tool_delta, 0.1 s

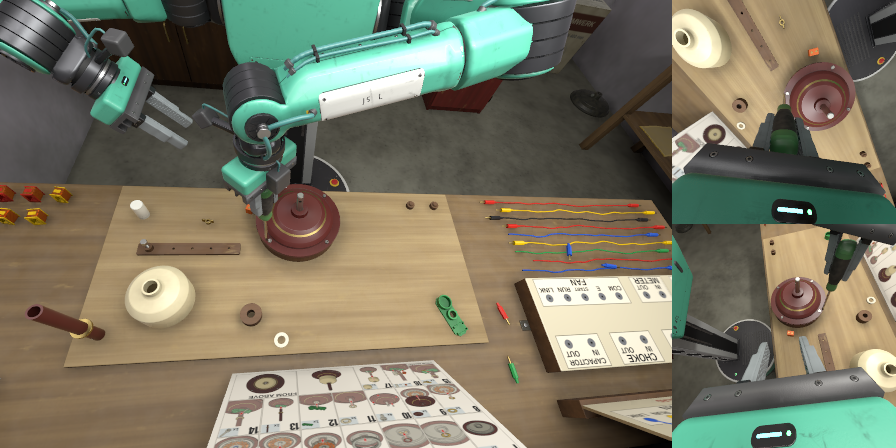R -219 434 422, 67 74 4, 7 -1 -100, 44. L -60 469 307, -1 100 -1, 60 2 80, 29. Base. Camera 694, 13 86 50, 99 -15 0

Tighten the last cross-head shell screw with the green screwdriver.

R500500500 L500500500500500500471 B500500500
